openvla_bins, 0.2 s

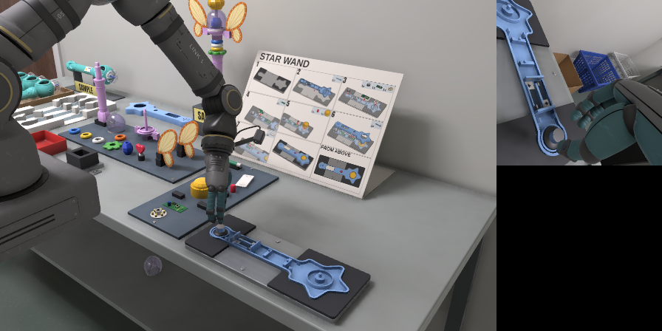R -54 91 916, 0 91 43, -15 42 -90, 27, tips 12 19 105, 17 59 106, 3 59 105. Base. Camera 527, 0 -90 -43

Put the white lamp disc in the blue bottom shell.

128 128 128 128 128 128 101 128 122 129 127 135 129 128 122 124 128 128 128
